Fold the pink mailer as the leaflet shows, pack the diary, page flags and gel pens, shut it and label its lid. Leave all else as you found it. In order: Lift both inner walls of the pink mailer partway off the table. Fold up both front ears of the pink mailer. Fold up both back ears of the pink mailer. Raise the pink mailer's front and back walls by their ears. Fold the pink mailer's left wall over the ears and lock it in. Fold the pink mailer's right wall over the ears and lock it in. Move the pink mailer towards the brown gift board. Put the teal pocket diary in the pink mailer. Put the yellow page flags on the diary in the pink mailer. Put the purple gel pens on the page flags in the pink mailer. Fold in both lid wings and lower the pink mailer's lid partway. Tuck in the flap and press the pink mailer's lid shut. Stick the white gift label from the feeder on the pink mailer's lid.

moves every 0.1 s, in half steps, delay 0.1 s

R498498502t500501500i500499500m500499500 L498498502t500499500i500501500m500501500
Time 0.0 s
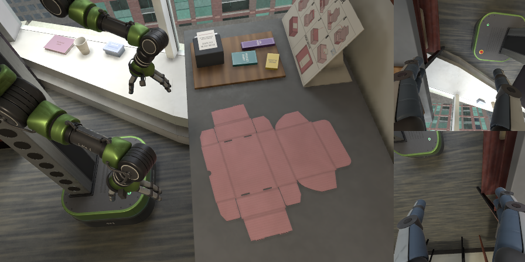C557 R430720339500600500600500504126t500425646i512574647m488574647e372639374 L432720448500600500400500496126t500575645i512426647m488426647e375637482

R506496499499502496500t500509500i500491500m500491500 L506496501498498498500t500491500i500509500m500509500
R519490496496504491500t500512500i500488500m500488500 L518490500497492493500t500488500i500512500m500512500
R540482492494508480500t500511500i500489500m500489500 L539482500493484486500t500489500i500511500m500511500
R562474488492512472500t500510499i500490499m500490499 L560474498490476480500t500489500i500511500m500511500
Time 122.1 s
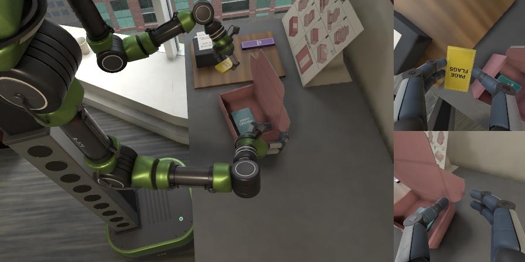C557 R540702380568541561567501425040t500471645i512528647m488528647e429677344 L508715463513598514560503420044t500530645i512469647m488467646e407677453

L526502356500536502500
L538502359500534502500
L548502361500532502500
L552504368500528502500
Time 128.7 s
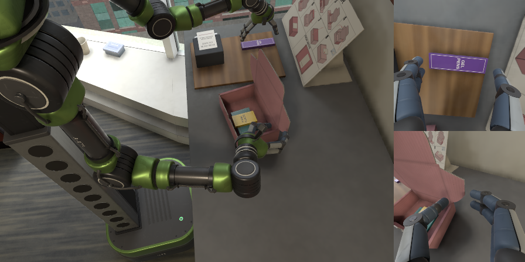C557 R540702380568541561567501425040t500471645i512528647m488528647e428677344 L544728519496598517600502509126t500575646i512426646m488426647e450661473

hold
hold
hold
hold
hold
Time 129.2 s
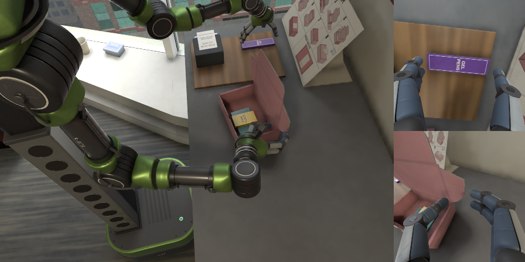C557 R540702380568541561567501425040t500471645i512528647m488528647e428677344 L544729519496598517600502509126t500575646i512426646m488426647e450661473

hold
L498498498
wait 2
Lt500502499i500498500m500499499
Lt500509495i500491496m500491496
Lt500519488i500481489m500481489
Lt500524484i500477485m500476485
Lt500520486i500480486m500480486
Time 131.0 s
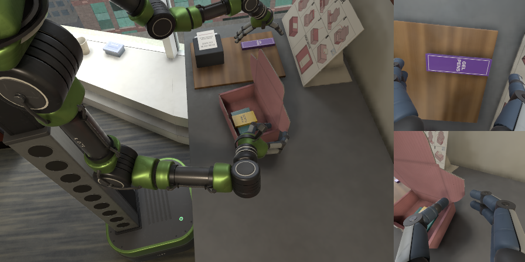C557 R540702380568541561567501425040t500471645i512528647m488528647e428677344 L544733519496598517600502508126t500595632i512404633m488404632e451661473

L498538500t500494504i500505503m500505503
L498528500t500498502i500500499m500501500
L498516500t500501500i500501501m500501501
hold
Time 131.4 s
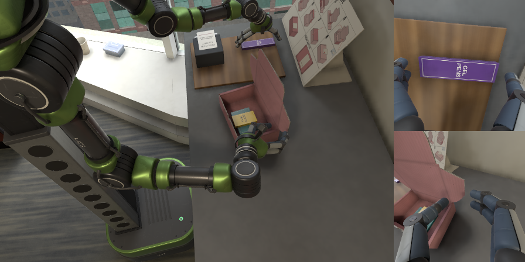C557 R541702380568541561567501425040t500471645i512528647m488528647e428677344 L544739519496598517600502508126t500592635i512407634m488407634e452660474

Li500501500
Li500501500m500501500
hold
Lt500499500i500504503m500502501
Lt500498501i500505504m500504503
Lt500497502m500505504
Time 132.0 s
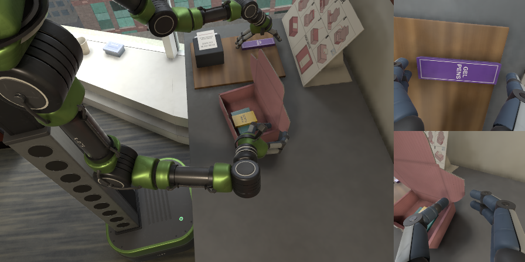C557 R540702380568541561567501425040t500471645i512528647m488528647e428677344 L544739520497598517600502508126t500593634i512409636m488408635e452660474

Lt500494504i500505504m500506504
Li500505504m500506504
Lt500495504i500505504m500506504
Lt500496503i500506504
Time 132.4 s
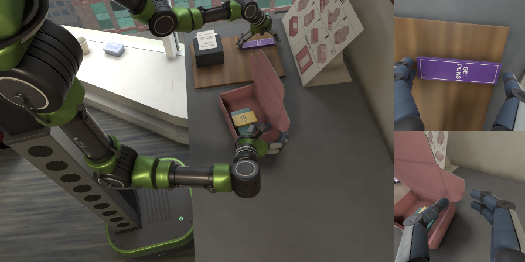C557 R540702380568541561567501425040t500471645i512528647m488528647e428677344 L544739519497598517600502508126t500588637i512415640m488415640e452660474

Lt500496503i500507504m500504503
Lt500495503i500508504m500505503
Lt500495503i500504502m500505503
Lt500499500i500501500m500503501
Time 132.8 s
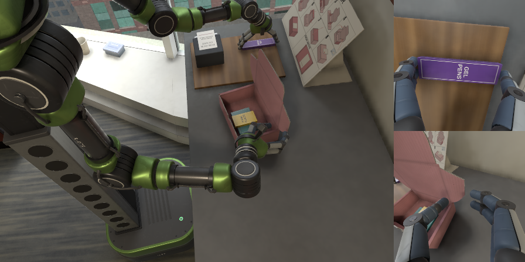C557 R540702380568541561567501425040t500471645i512528647m488528647e428677344 L544739519497598517600502508126t500583641i512420644m488420643e452660474

Lt500496502i500505502m500504501
Lt500491504i500510504m500507503
Lt500486506i500513505m500510504
hold
Lt500488505
L498496500
L498488500
L498474500
L498452500
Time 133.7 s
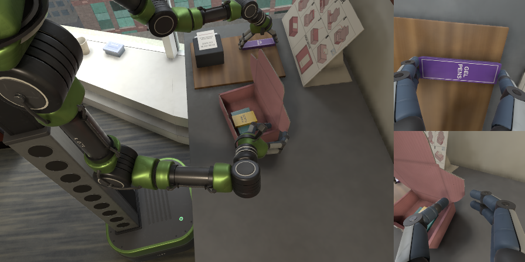C557 R541702380568541561567501425040t500471645i512528647m488528647e428677344 L544738519497598517600502508126t500581642i512422645m488422644e452660474

L498432498
L498410498
L495396495
L473396484501504496500
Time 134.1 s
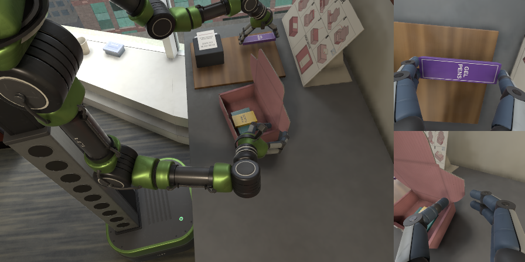C557 R540702380568541561567501425040t500471645i512528647m488528647e428677344 L544728519497598517600502508126t500581642i512422645m488422644e449662473

L447406469504508493500
L417430448506512489500
L396452431507516487500
L384470419507518487500
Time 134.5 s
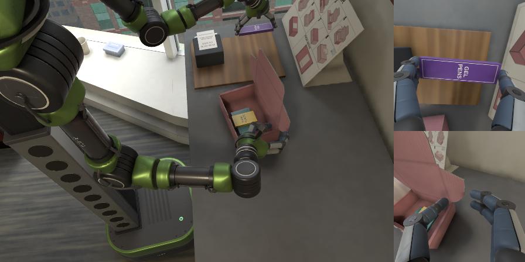C557 R541702380568541561567501425040t500471645i512528647m488528647e428677344 L536714514502598520600497503126t500581642i512422645m488422644e436670466

L380480411506522489500
L383484406506524493500
L388486403505528497500
L395486398504532499500
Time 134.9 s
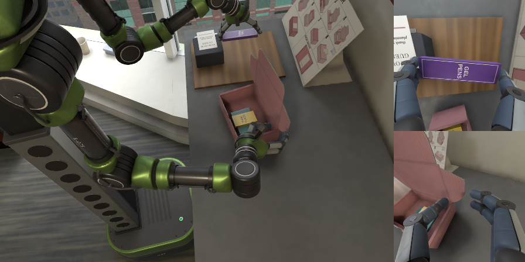C557 R540702380568541561567501425040t500471645i512528647m488528647e429677344 L516710498511597523599491489126t500581642i512422645m488422644e414676456

L402488392504536503500
L411492387501542504500
L424494386501544504500
L438498387501546506500
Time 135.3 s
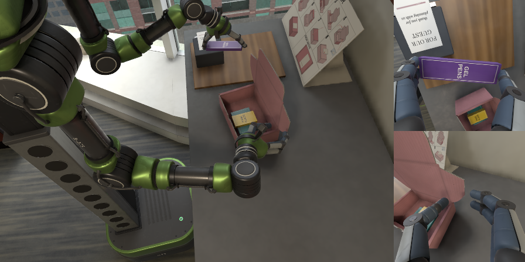C557 R540702380568541561567501425040t500471645i512528647m488528647e429677344 L503708483514596522595493471126t500581642i512422645m488422644e396676450

L454500390501548506500
L471502394501548506500
L485506397501550504500
L497508399501550504500
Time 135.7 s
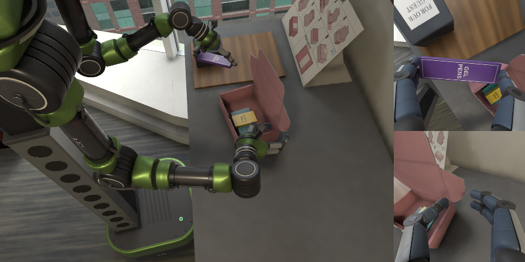C557 R540702380568541561567501425040t500471645i512528647m488528647e429677344 L496708465517597519585496447126t500581642i512422645m488422644e389675450

L507510399499548504500
L519512400499548504500
L531514400499548504500
L546516399499548504500
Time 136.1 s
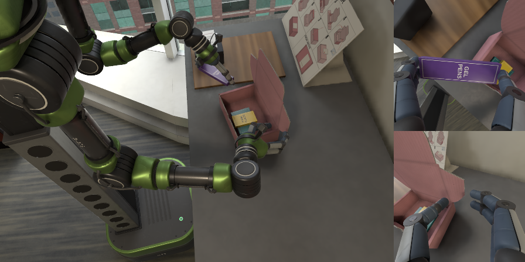C557 R540702380568541561567501425040t500471645i512528647m488528647e429677344 L498710449519597515568498426126t500581642i512422645m488422644e392676452

L558518398499548506500t500490504i500512504
L573520397499548506500
L581524396500546508500
L585524405500540508500
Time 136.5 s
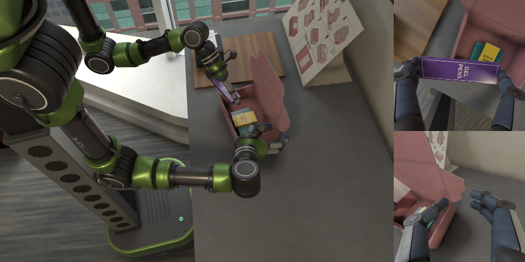C557 R541702380568541561567501425040t500471645i512528647m488528647e429677344 L508714433519598510546500411126t500581642i512423645m488422644e407677451

L579526416500534508500
L557528442499522506500
L532532466497514504500
L511524486498506502500
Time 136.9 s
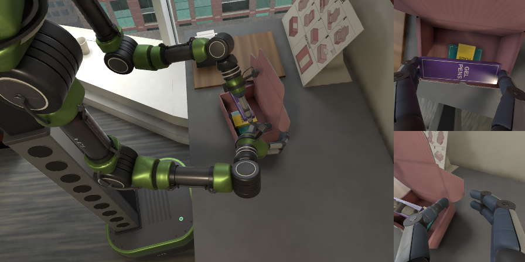C557 R541702380568541561567501425040t500471645i512528647m488528647e429677344 L520718420516598508529503404126t500581641i512423645m488422644e422675448

hold
hold
hold
hold
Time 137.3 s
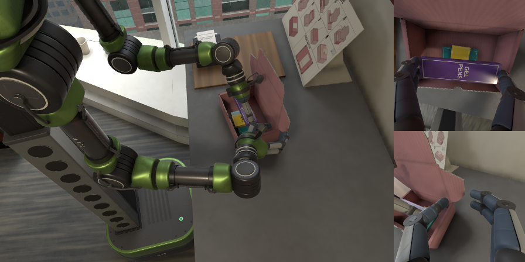C557 R541702380568541561567501425040t500471645i512528647m488528647e429677344 L521721419516599507528502404126t500581641i512423645m488422644e422675448

hold
hold
L498500502
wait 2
L500510502
L500524502
L498542502
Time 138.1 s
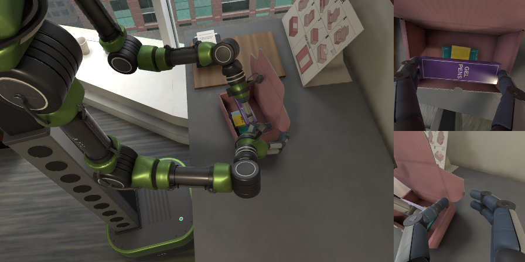C557 R541702380568541561567501425040t500471645i512528647m488528647e429677344 L521722419516599506528502404126t500581641i512423645m488422644e422675448

L498552502
L498556502
L498552502
L498544500
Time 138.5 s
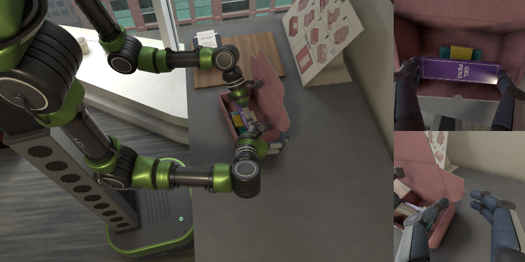C557 R541702380568541561567501425040t500471645i512528647m488528647e429677344 L521730419516599507528502404126t500581641i512423645m488422644e422675448

L498532500
L498518500
hold
hold
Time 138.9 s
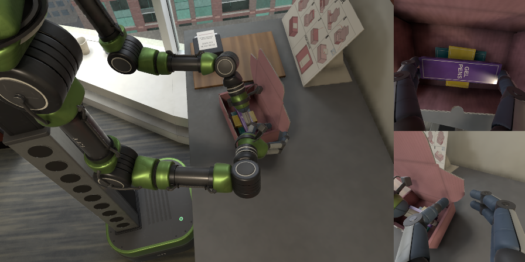C557 R541702380568541561567501425040t500471645i512528647m488528647e429677344 L521735419516599507528502404126t500581641i512423645m488422644e422675448

hold
Lt500494502i500506502m500504501
Lt500499500i500500501m500500501
L498498500t500501499i500498499m500498499
L498494500t500503498i500498498m500497498
L496486501t500504498i500497498m500497498
L496476501t500503498i500497498m500497498
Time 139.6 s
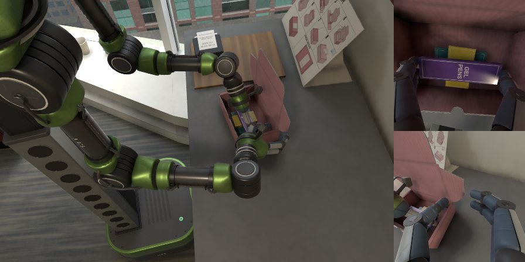C557 R541702380568541561567501425040t500471645i512528647m488528647e429677344 L521735419516599507528502404126t500584639i512421643m488420643e422675448

L492456500t500501499i500494496m500496497
L490438498t500501500m500496498
L488422498t500501500m500497498
L488420498i500498499m500498499
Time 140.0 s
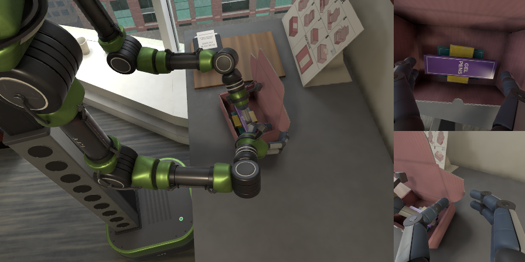C557 R541702380568541561567501425040t500471645i512528647m488528647e429677344 L520728419516598506528502404126t500586638i512415640m488415640e421675449

L490430498m500499499
L492446498t500501500
L494466499
hold
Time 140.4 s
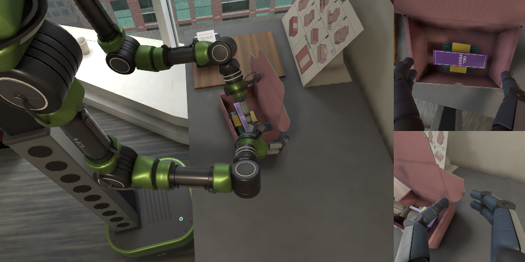C557 R540702380568541561567501425040t500471645i512528647m488528647e429677344 L519717418516598506528502404126t500587638i512414639m488414639e421675448

hold
hold
hold
Rt500495501i500505500m500505500 L497494514499506494500t500488507i500508505m500507505
L496490530497514485500t500484507i500512507m500511507
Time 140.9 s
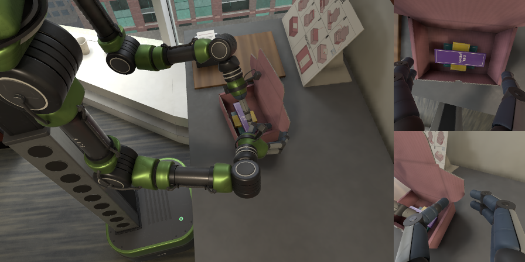C557 R541702380568541561567501425040t500471645i512528647m488528647e429677344 L518716418516598506528502404126t500588638i512414639m488414639e421675449

Rt500496500i500504500m500504500 L494486548497522477500t500485506i500512507m500511507
L494482560496528471500t500488502i500511504m500512504
L494482568495530466500t500488501i500511502m500512502
L493480572496530462500t500488500i500513500m500511500
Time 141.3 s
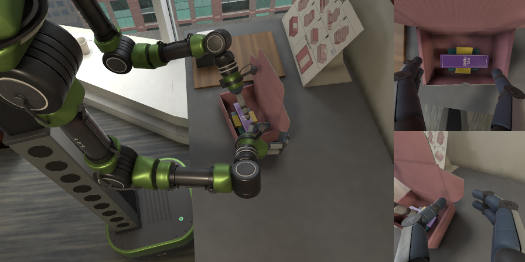C557 R540702380568541561567501425048t500467645i512532647m488532647e429677344 L518714426529596502516497401124t500569645i512428647m488428646e414676451

L495480574496528460500t500488500i500512500m500512500
L493478574496526458500t500489500i500511500m500512500
L492478576496524458500t500488500i500512500m500512500
L492478576497522456500t500488500i500512500m500512500
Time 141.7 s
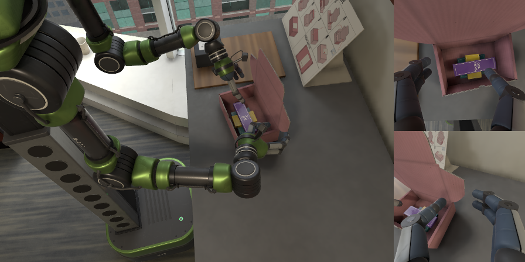C557 R540702380568541561567501425049t500466645i512532647m488532647e429677344 L518711437548587494499493400095t500555646i512443647m488443647e405677452

L494478576497518454500t500489500i500511500m500512500
L495480574498516453500t500488500i500512500m500512500
L495480574498514453500t500488500i500512500m500512500
L495482573498510451500t500495500i500512500m500512500
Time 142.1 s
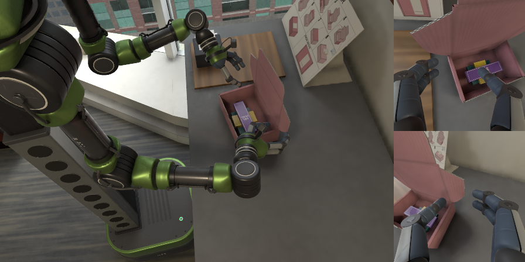C557 R540702380568541561567501425049t500466645i512532647m488532647e429677344 L517707449567573486487493401066t500540646i512457647m488457647e399677451

L495480573500508451500t500495500i500505500m500505500
L493482570500506451500i500505500m500505500
L495482562501504457500t500496500i500502500m500501500
L495486552500502463500t500493498i500505499m500505499
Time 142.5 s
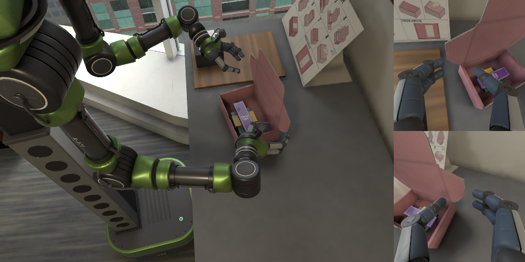C557 R540702380568541561567501425049t500466645i512532647m488532647e429677344 L517704461583552482480497402052t500534646i512465647m488465647e397676449

L497490534501500476500t500498500i500501500m500501500
Lt500501500i500501500m500501500
hold
Lt500502500
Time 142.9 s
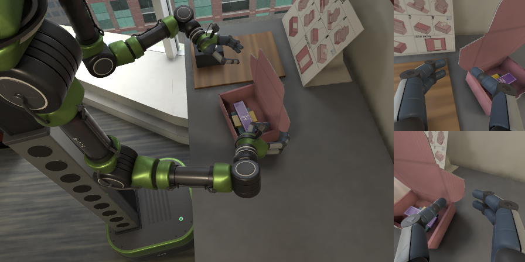C557 R541702380568541561567501425049t500466645i512532647m488532647e429677344 L517702466589541481480500402048t500532645i512468647m488467646e397676448

hold
Lt500501500
R506498501500496500500 L504498499500502500500
R522496505500488500500 L518496500500508500500
R540496506498480500500 L536496502500516500500
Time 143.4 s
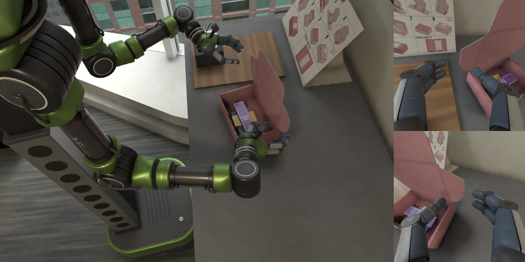C557 R541702380567541562567501426049t500466645i512532647m488532647e431677344 L517702466589541481479500402049t500533645i512468647m488467646e398676449

R555496510498472500500 L553494503500522500500
R556496518498472500500 L554494495500522500500
R541496529500478500500 L545494481500518500500
R518496539500486500500 L531496468
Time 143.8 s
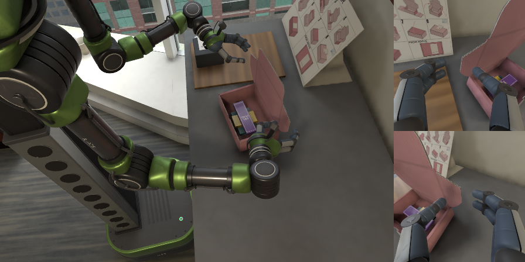C557 R549701382558541570577500436049t500466645i512532647m488532647e446675342 L525701466587541472469500405049t500533645i512468647m488467646e409676455

R501496543 L519496459
R491494545 L511496457
R487496542 L509498459
R489498534 L509498467
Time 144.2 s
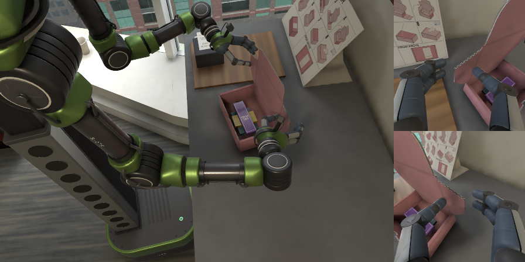C557 R550701389555541573580500440049t500466645i512532647m488532647e447675343 L529701460586541469466500406049t500533645i512468647m488467646e410676455

hold
L502500490
hold
hold
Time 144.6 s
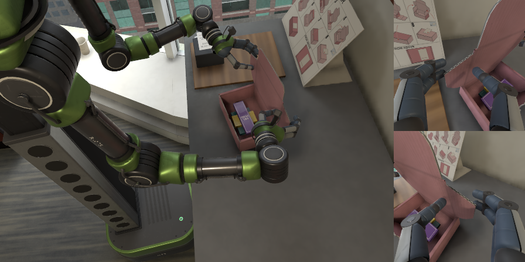C557 R549701393555541573580500440049t500466645i512532647m488532647e446675344 L530701456586541469466500406049t500533645i512468647m488467646e409676455

hold
Rt500504500i500496500m500496500 Lt500496500i500504500m500504500
Rt500505500i500495500m500495500 Lt500495500i500505500m500505500
Ri500495500m500495500 Li500505500
Rt500505500i500495500m500495500 L498498500t500495500i500505500m500505500
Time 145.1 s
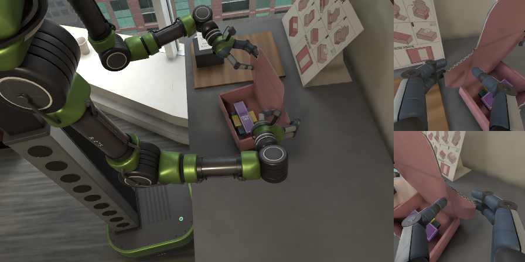C557 R549701393555541573580500440042t500470645i512529647m488529647e446675344 L530701456586541469466500406042t500530645i512471647m488470646e409676455

Rt500505500i500495500m500495500 Lt500495500i500505500m500505500
Rt500505500i500495500m500495500 Lt500495500i500505500m500505500
Rt500505500i500495500m500495500 Lt500495500i500505500m500505500
Rt500505500i500495500m500495500 Lt500495500i500505500m500505500
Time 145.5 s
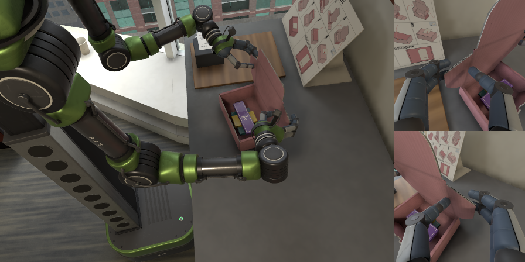C557 R549701392555541573580500440031t500475645i512523647m488524647e446675344 L530701456586541469466500406031t500524645i512477647m488476646e409676455

Rt500505500i500495500m500494500 Lt500495500i500505500m500505500
Rt500505500i500495500m500494500 Lt500495500i500505500m500505500
Rt500505500i500495500m500494500 Lt500495500i500505500m500505500
Rt500505500i500495500m500494500 Lt500495500i500505500m500505500
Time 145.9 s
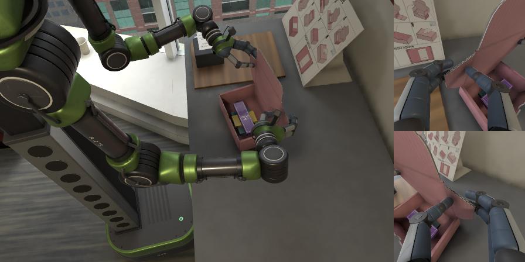C557 R549701392555541573580500440020t500481645i512518647m488518647e446675344 L530701456586541469466500406020t500519645i512482647m488481647e409676455

Rt500499500i500495500m500500499 Lt500501500i500505500m500499500
Ri500495500m500501499 Lt500501500i500505500m500499500
Ri500495500 Li500505500
Ri500494500 Li500505500
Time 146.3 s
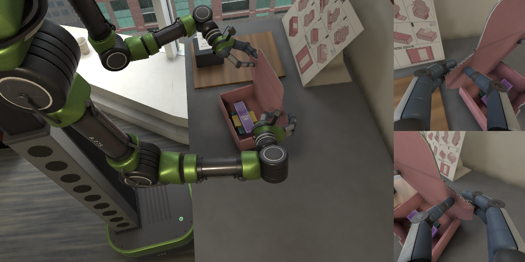C557 R549701392555541573580500440016t500481646i512512647m488517646e446675344 L530701456586541469466500406016t500518646i512488647m488481647e409676455

Ri500494500 Li500505500
Ri500494500 Li500505500
Rt500506498i500497498m500496499 Lt500496499i500503499m500503499
Rt500515494i500491495m500489496 Lt500487495i500508496m500510497
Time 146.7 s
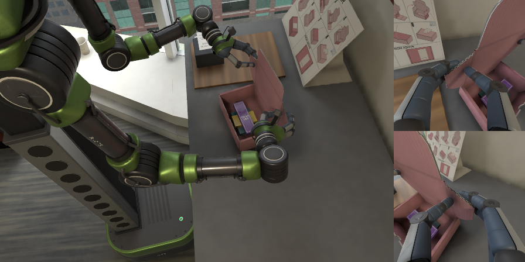C557 R549701393555541573580500440014t500481646i512506647m488518646e446675344 L530701456586541469466500406014t500518646i512493647m488481647e409676455

Rt500522490i500486492m500483494 Lt500479491i500514493m500517494
Rt500517493i500488494m500486495 Lt500479489i500516491m500517493
Ri500486493 Lt500483491i500517491
R498498500t500514493i500485491m500489495 Lt500484492m500513495
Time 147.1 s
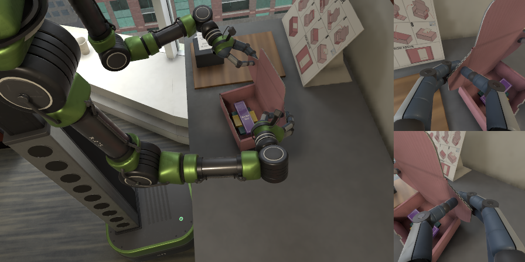C557 R549701393555541573580500440001t500489642i512503645m488511645e446675344 L530701456586541469466500406001t500510643i512496645m488489644e409676455

R496498501500504500500 L496498499500496500500m500512496
R487500501500510500500t500516493i500484491m500488495 L491498494500490500500
R481500504500518498500i500484492 L484498487500482500500
R472500506500528498500 L480498479500472500500
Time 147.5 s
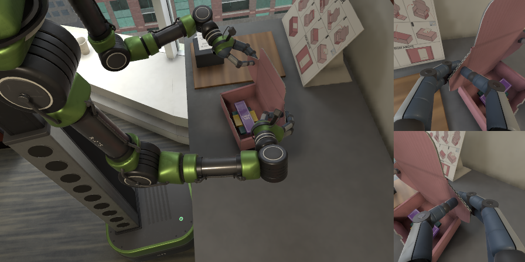C557 R548701393557541571578500438000t500490642i512503645m488510644e443675344 L530701456586541471468500405000t500510642i512496645m488489645e407677454

R465498511500538500500 L475498472500462500500
R462498517500542500500t500514494i500483491 L476498468500456500500t500486494i500518491m500512495
R463500521500544500500 L479498463498454500500
R464500525500544500500t500512494i500481489m500487495 L483500462498456498500
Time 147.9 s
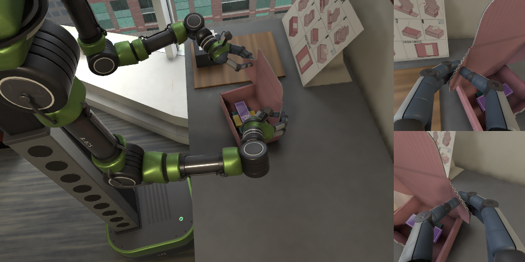C557 R544701394570541559564500424000t500492642i512504645m488510644e428677344 L527701453590542489488500401000t500508642i512495645m488490645e395676449

R468502528500542500500 L486502460500458498500i500520489
R466504526500538498500i500479489m500491497 L485504462500464498500m500509497
R465506521500532498500 L481506463500468500500
R460512514500522498500 L474510468500478500500i500522488m500506498
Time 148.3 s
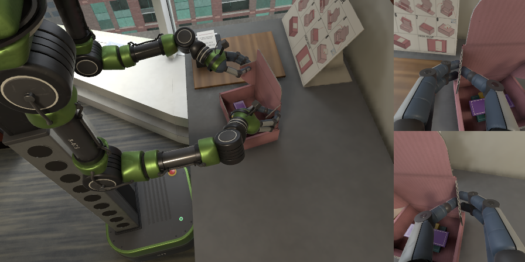C557 R540701396582541541545499411000t500491643i512506646m488506643e416676342 L525702448591541510511500401000t500508643i512494646m488493644e385675450

R458516507500514500500i500478488m500495497 L467516471500484500500
R454522503i500479489m500495498 L462522476
R451528498i500480490 L457526479i500520490m500504498
R454534494 L457532481
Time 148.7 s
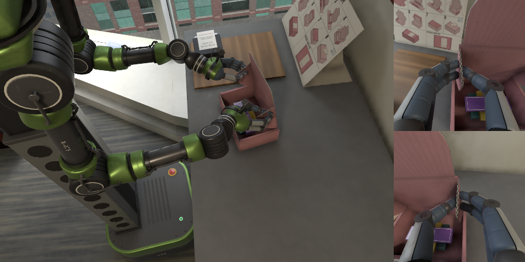C557 R534703396585540533536500407000t500491643i512506645m488506644e409675339 L520704445590540519521500402000t500509643i512493646m488494644e379674452

R457538493500496502500i500478489 L459536483500506502500t500485492i500522489
R460542494500494502500i500476488 L462540484i500524488
R462544494500492502500 L466542487500508502500
R467546493 L470544490500508502500i500522489
